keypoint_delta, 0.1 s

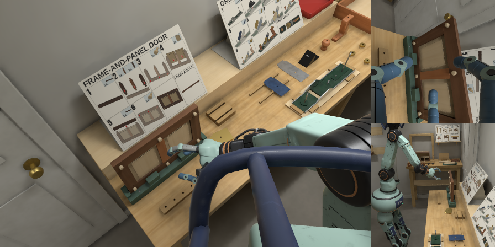R -91 780 401, -85 50 15, -9 -42 90, 74, tips 0 -45 147, 39 22 147, -39 22 147. Base. Camera 1890, -8 82 56, 100 10 0

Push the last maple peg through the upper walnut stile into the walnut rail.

done
